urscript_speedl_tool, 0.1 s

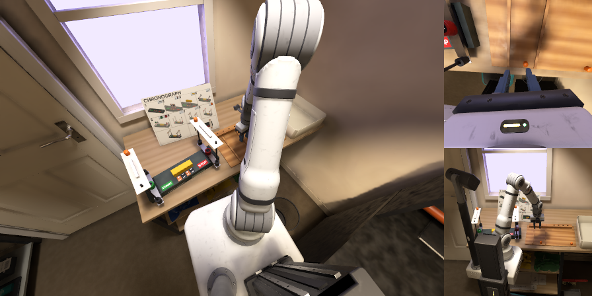R 120 613 518, 0 100 0, 77 0 63, 33. Base. Head -23 54. Camera 776, 0 81 59, 100 0 0

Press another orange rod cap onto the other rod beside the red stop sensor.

speedl(in_tool([-0.077, 0.065, 0.200, 0.00, 0.00, 0.00]), a=5)
rq_move(178)
set_base([0.000, 0.000, 0.00])
set_head([0.00, 0.00])
